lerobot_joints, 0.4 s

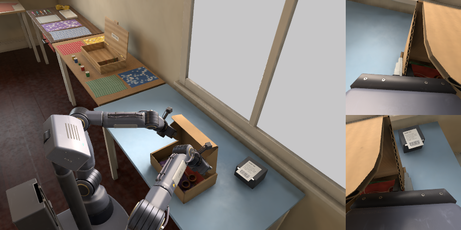R joints -32 12 -3 92 -46 55 49, 534 -131 167, 65 -7 -75, -12 -99 -2, 6. L joints -41 12 -15 92 -42 53 45, 533 141 167, 65 6 -76, 12 -99 2, 5. Torso joints 265. Base. Camera -51 -619 1070, 47 62 -63, 81 -58 3
{"right_j1.pos": -31.6, "right_j2.pos": 12.3, "right_j3.pos": -2.8, "right_j4.pos": 92.1, "right_j5.pos": -46.2, "right_j6.pos": 54.7, "right_j7.pos": 49.2, "right_grip.pos": 5, "left_j1.pos": -40.9, "left_j2.pos": 11.6, "left_j3.pos": -15.3, "left_j4.pos": 92.4, "left_j5.pos": -41.9, "left_j6.pos": 52.9, "left_j7.pos": 45.4, "left_grip.pos": 5, "t1.pos": 264.7, "forward.pos": 0.0, "left.pos": 0.0, "turn_left.pos": 0.0}

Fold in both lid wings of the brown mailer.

{"right_j1.pos": -35.0, "right_j2.pos": 9.3, "right_j3.pos": -4.2, "right_j4.pos": 101.3, "right_j5.pos": -58.4, "right_j6.pos": 48.7, "right_j7.pos": 64.4, "right_grip.pos": 6, "left_j1.pos": -45.1, "left_j2.pos": 8.5, "left_j3.pos": -16.9, "left_j4.pos": 101.8, "left_j5.pos": -55.8, "left_j6.pos": 46.8, "left_j7.pos": 61.4, "left_grip.pos": 6, "t1.pos": 264.7, "forward.pos": -0.1, "left.pos": 0.0, "turn_left.pos": 0.0}
